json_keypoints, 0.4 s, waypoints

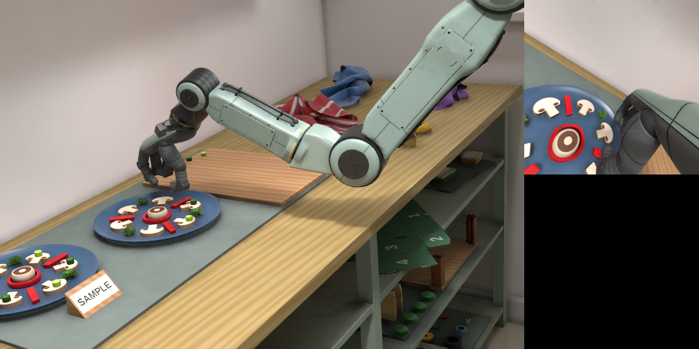R 771 109 52, 2 0 -100, 98 -20 2, 29, tips 22 23 129, 22 90 131, 7 52 90, -13 48 79. Base. Camera -275 1278 627, 53 -78 -34, -84 -53 -10
{"arm": {"points": [768.6, 109.1, 171.9, 746.3, 114.3, 51.5, 794.8, 104.6, 52.3], "thumb": [21.7, 22.5, 129.1], "index": [21.8, 90.2, 130.5], "middle": [7.4, 52.1, 89.7], "ring": [-13.5, 48.4, 79.5]}, "base": [0.0, 0.0, 0.000]}

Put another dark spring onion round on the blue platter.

{"arm": {"points": [835.6, -19.6, 172.6, 813.5, -16.1, 52.1, 862.7, -24.6, 53.1], "thumb": [21.1, 21.7, 129.9], "index": [21.8, 90.4, 130.6], "middle": [7.4, 52.1, 89.8], "ring": [-13.5, 48.4, 79.6]}, "base": [0.0, 0.0, -0.001]}
